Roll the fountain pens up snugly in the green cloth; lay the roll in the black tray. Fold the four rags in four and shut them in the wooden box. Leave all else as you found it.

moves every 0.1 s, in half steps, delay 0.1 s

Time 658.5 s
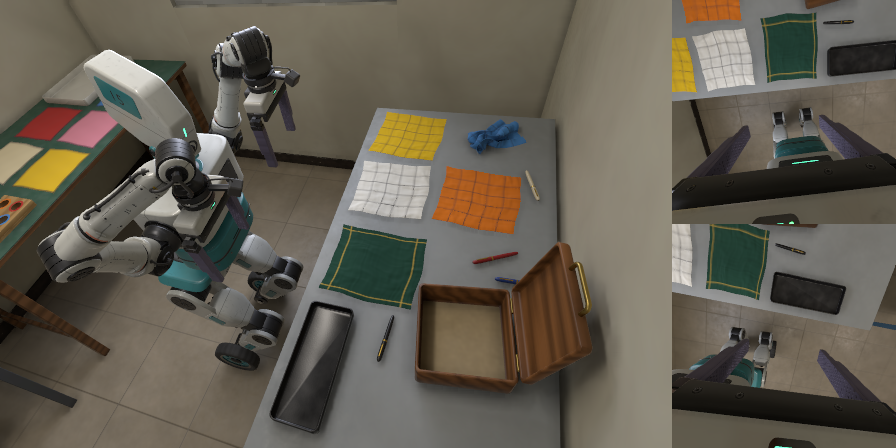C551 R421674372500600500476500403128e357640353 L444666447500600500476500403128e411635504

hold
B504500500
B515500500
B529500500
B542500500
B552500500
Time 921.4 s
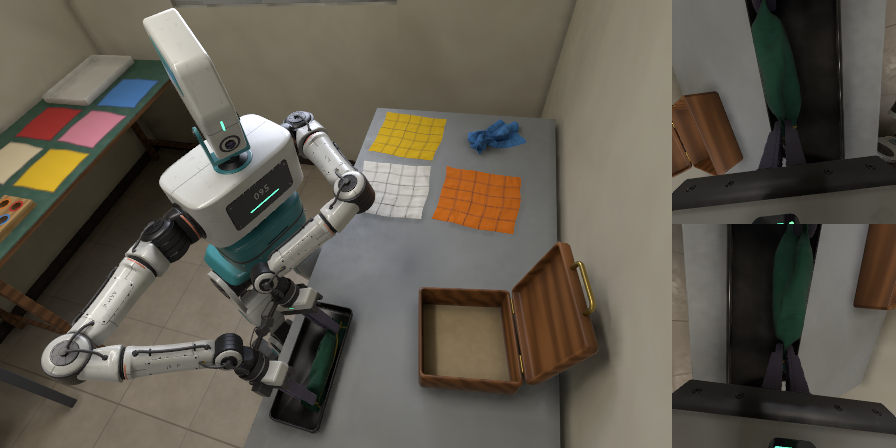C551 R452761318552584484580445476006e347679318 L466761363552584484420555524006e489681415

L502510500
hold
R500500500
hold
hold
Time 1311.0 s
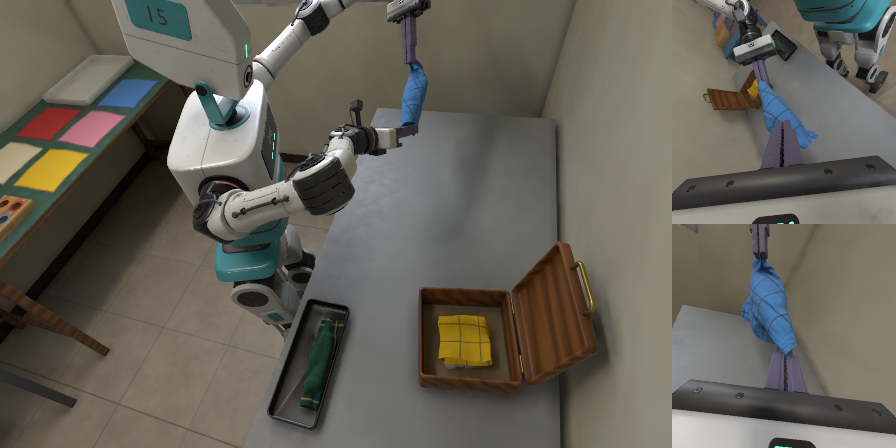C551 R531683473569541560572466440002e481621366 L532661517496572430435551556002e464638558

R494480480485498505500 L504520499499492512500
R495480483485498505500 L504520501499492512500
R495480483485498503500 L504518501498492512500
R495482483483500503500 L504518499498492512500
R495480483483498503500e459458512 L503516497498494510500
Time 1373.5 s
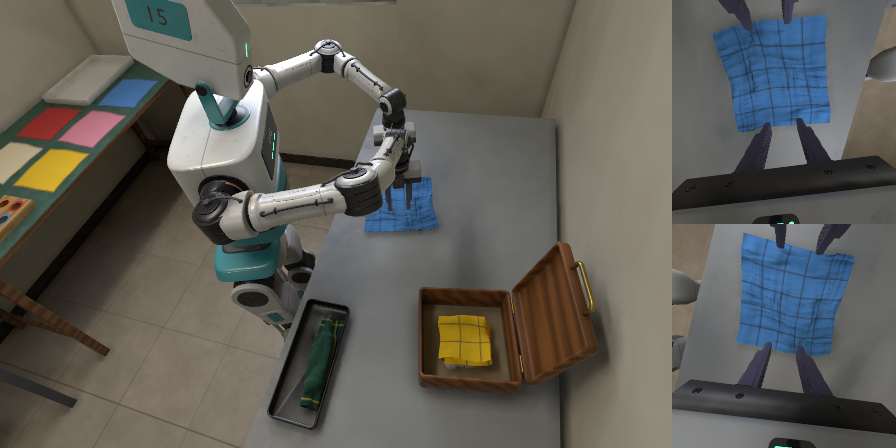C551 R517745455500600500600500498046e494652388 L518745497500600500400500501046e471668555

R506546499 L504544499500504500500
R506550499500502500500e501526513 L505550497500504500500
R504546501e500522510 L505546497500504500500
R502538500e501522506 L504538499500504500500
R502532500e500516508 L504532499
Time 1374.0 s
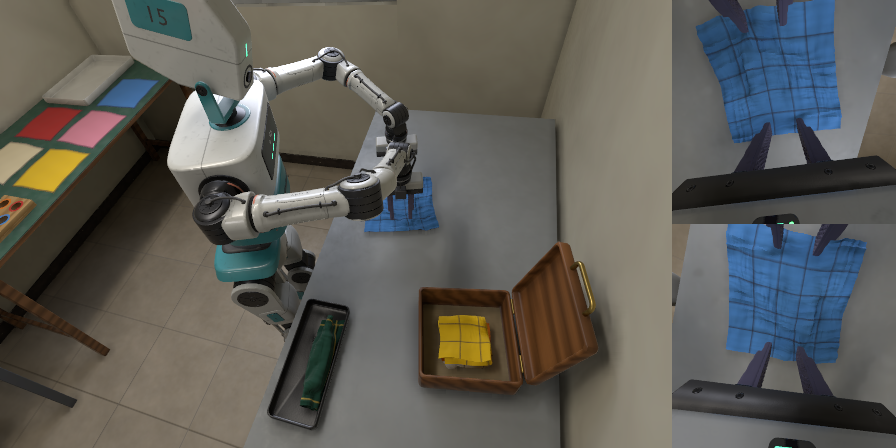C551 R519757455500600500600500497046e495658391 L519757497499600500400499505046e472673553

R500528500e499516506 L500528500500502498500
R500526500e499516504 L498526502
R500522500 L500522502
R500518500 L500518500
R500514500 L500514498
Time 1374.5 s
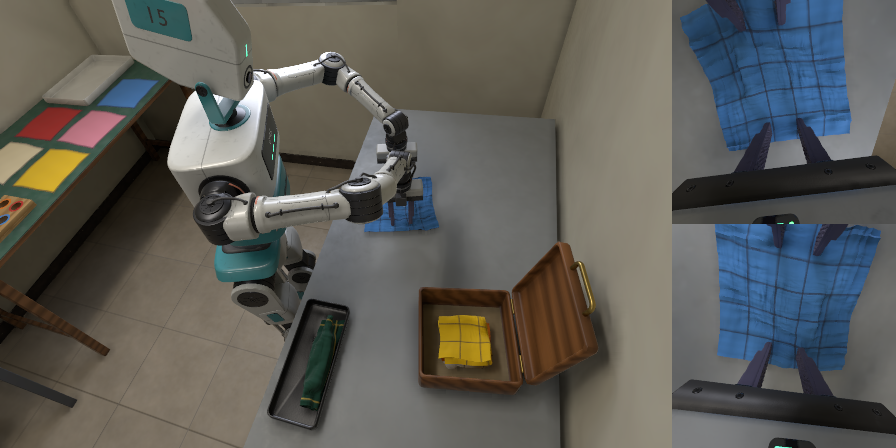C551 R519765455500600500600500497046e494663392 L520765497500600500400500507046e472677552

R502508500 L500510500
R500506500 L500506500
hold
hold
R500502498500502500495 L500504500500500500494
hold
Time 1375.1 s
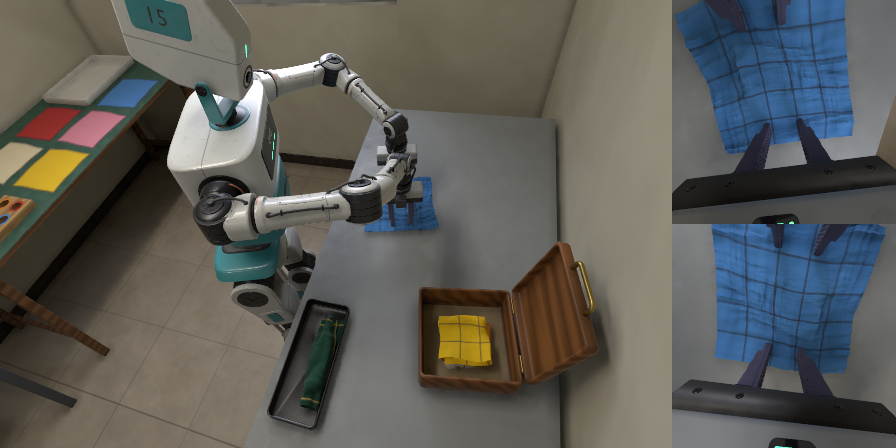C551 R519766455500600500600500497046e494664393 L520766497500600500400500507046e472678551

R500504500500500500500
hold
hold
hold
R500502500500500500495 L500504500500500500495
hold
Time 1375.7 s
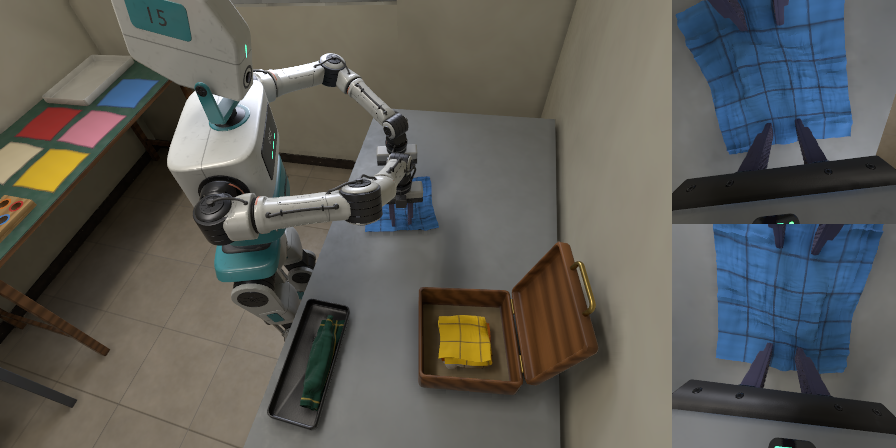C551 R519766455500600500600500496041e494664393 L520766497500600500400500507040e472678551

R500502500500500500495 L500504500500500500495
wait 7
R500502500500500500495 L500504500500500500495
hold
hold
hold
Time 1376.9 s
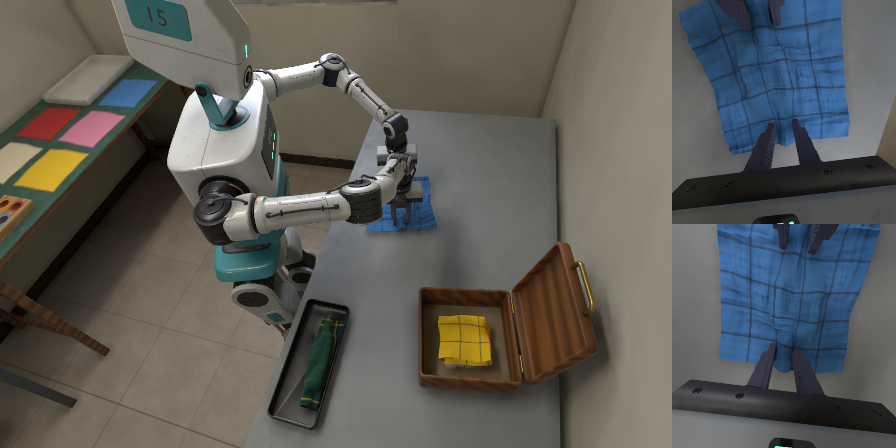C551 R519766455500600500600500496031e494664393 L520766497500600501400500507031e472678551

hold
hold
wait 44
R502502500500500500495 L500504500498500502495
hold
R500502500500500500495 L500504500500500500500
